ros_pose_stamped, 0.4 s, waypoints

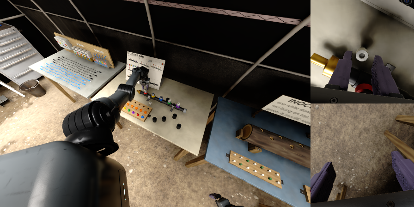R 469 -163 861, 0 0 -100, 0 100 0, 94. L 295 806 878, -1 0 -100, 91 -42 -1, 35. Base. Head 73 55. Camera 181 69 1656, 16 55 -82, 96 -29 0
right_pose: {position: {x: 0.4687, y: -0.1633, z: 0.8612}, orientation: {x: 0.000, y: 1.000, z: 0.000, w: 0.000}}
right_gripper: {position: 0.0940}
left_pose: {position: {x: 0.2948, y: 0.8056, z: 0.8783}, orientation: {x: -0.841, y: -0.540, z: 0.004, w: 0.001}}
left_gripper: {position: 0.0347}
base: {forward: 0.0000, left: 0.0000, turn_left: 0.000}
head: {pan: 1.282, tilt: 0.958}

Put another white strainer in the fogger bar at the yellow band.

right_pose: {position: {x: 0.4685, y: -0.1634, z: 0.8612}, orientation: {x: 0.000, y: 1.000, z: 0.000, w: 0.000}}
left_pose: {position: {x: 0.2944, y: 0.8061, z: 0.8523}, orientation: {x: -0.841, y: -0.541, z: -0.002, w: 0.000}}
base: {forward: -0.0001, left: 0.0001, turn_left: 0.000}
